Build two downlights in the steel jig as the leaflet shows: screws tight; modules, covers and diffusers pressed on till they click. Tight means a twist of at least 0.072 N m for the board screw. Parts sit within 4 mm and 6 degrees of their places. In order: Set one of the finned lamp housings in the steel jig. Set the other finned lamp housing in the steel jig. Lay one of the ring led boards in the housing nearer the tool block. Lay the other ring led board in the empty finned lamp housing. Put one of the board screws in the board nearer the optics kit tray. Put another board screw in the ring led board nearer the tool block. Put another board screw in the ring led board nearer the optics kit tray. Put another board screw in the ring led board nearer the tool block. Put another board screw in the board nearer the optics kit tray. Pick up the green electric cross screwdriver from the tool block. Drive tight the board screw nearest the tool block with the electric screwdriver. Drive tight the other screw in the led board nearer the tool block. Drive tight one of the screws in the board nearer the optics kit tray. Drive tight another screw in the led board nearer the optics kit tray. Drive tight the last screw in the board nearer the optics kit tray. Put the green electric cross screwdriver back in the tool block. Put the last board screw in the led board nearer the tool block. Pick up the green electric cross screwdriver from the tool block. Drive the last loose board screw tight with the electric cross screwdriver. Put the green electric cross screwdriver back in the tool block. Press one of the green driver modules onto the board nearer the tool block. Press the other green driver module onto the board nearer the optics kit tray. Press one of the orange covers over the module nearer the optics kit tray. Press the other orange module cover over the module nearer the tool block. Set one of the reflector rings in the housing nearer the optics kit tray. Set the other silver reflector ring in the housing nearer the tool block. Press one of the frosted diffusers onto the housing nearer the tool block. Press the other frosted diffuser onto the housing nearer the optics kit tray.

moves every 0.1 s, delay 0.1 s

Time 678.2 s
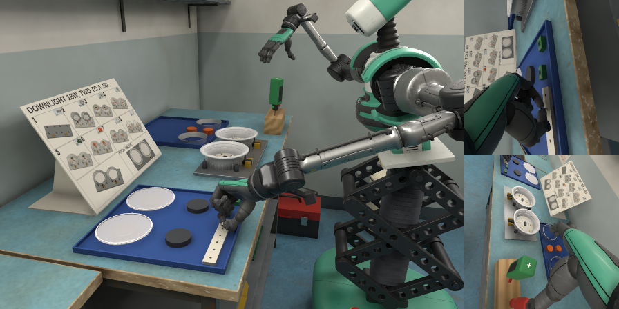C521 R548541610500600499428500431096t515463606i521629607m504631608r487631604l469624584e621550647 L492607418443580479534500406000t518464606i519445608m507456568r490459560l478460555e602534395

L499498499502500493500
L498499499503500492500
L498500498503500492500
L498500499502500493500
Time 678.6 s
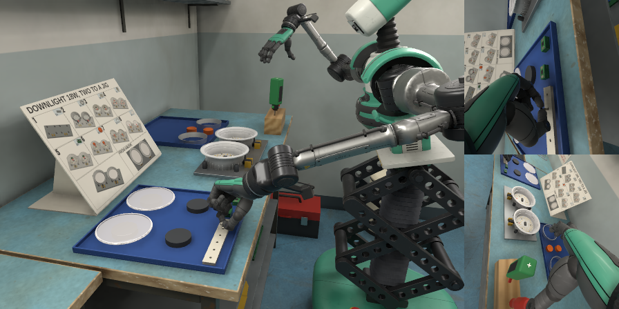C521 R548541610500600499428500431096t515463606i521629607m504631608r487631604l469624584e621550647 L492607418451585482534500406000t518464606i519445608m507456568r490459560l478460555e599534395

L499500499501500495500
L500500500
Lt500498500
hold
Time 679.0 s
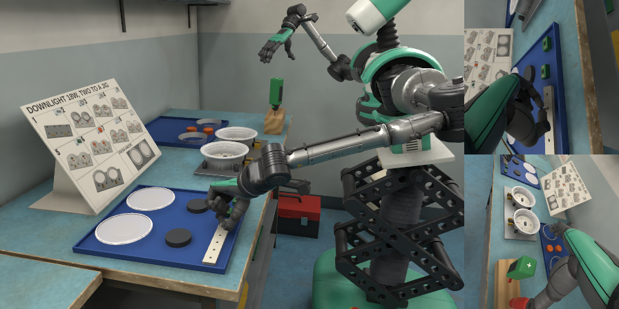C521 R548541610500600499428500431096t515463606i521629607m504631608r487631604l469624584e621550647 L491607417456588484534500406000t518464606i519445608m507456568r490459560l478460555e597535395

hold
hold
hold
L500500501
hold
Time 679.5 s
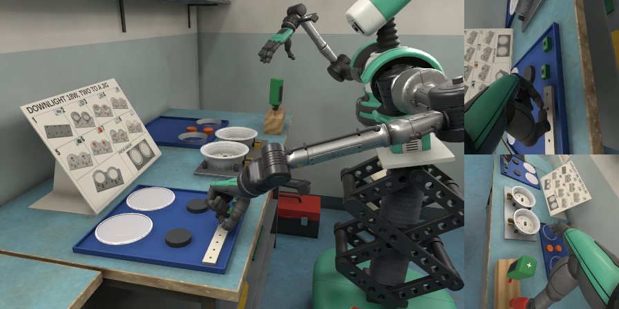C521 R548541610500600499428500431096t515463606i521629607m504631608r487631604l469624584e621550647 L491607417456588484534500406000t518465607i519445608m507456568r490459560l478460555e597535395

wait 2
L501500500
hold
L501500499
hold
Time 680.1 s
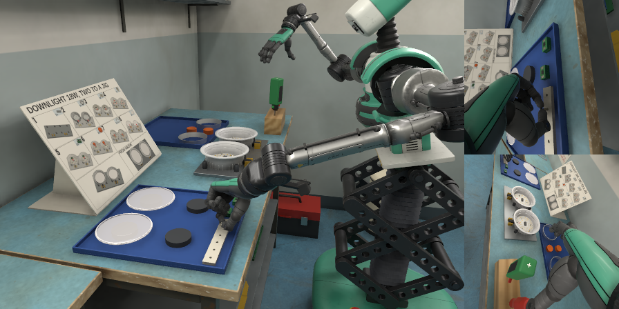C521 R548541610500600499428500431096t515463606i521629607m504631608r487631604l469624584e621550647 L492607418456588484534500406000t518465607i519445608m507456568r490459560l478460555e597535395

hold
hold
L500500500
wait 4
L500500501
hold
hold
hold
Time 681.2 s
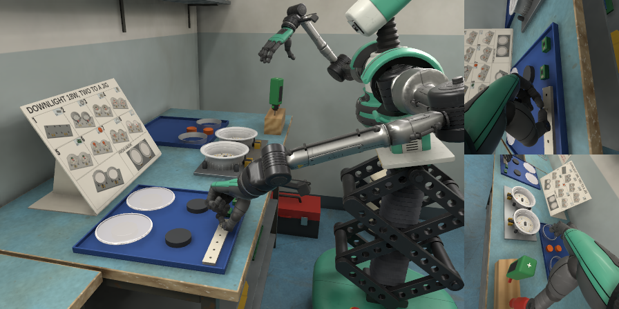C521 R548541610500600499428500431096t515463606i521629607m504631608r487631604l469624584e621550647 L492607418456588484534500406000t518465607i519445608m507456568r490459560l478460555e597535395

hold
L501501500
hold
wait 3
L500499499
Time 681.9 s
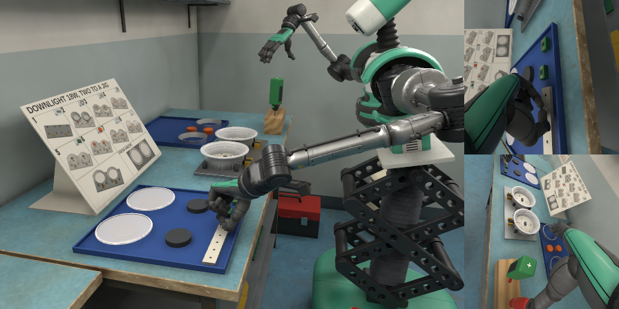C521 R548541610500600499428500431096t515463606i521629607m504631608r487631604l469624584e621550647 L492608418456588484534500406000t518465607i519445608m507456568r490459560l478460555e597535395

L500498499
L500498500499500504500
L500499501498500507500
L499500501497500509500
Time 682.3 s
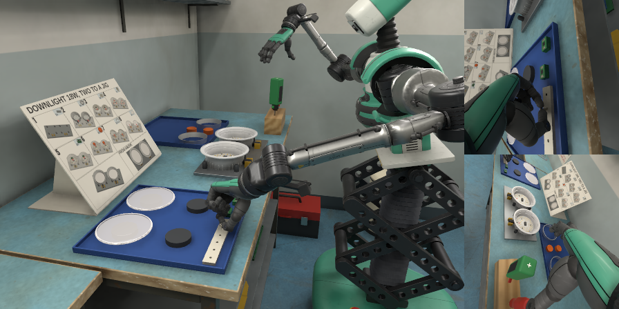C521 R548541610500600499428500431096t515463606i521629607m504631608r487631604l469624584e621550647 L492607418454587483534500406000t518465607i519445608m507456568r490459560l478460555e597535395

L499500500497500509500
L500500500497500507500
L500500500498500505500i501503498
L501500500499500503500
